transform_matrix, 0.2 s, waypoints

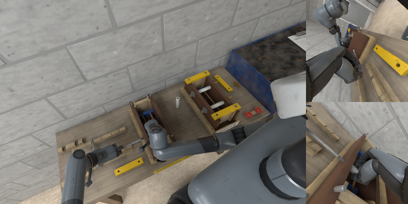R 465 50 91, 3 -15 -99, 99 -12 5, 16, tips 18 28 124, 25 60 125, 6 60 125, -14 43 57. L 486 264 96, 41 -31 -86, 28 94 -21, 16, tips 16 -27 123, 25 -60 125, 6 -60 124, -14 -43 56. Base. Camera 99 185 931, 52 -23 -82, -53 -84 -10
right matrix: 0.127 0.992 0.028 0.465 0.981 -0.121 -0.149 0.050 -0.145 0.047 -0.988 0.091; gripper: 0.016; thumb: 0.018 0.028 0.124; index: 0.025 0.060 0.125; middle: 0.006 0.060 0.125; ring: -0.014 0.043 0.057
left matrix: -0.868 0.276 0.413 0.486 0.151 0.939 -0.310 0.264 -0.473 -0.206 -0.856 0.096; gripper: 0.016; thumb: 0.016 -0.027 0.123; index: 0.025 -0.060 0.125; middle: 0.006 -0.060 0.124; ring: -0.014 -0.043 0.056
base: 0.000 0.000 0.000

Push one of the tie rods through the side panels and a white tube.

right matrix: 0.127 0.992 0.028 0.465 0.981 -0.121 -0.150 0.050 -0.145 0.047 -0.988 0.091; gripper: 0.001; thumb: 0.021 0.060 0.112; index: 0.023 0.041 0.117; middle: 0.006 0.047 0.118; ring: -0.013 0.043 0.057
left matrix: -0.868 0.276 0.413 0.486 0.150 0.938 -0.312 0.258 -0.474 -0.209 -0.855 0.096; gripper: 0.002; thumb: 0.021 -0.057 0.112; index: 0.024 -0.043 0.118; middle: 0.006 -0.046 0.118; ring: -0.013 -0.043 0.056
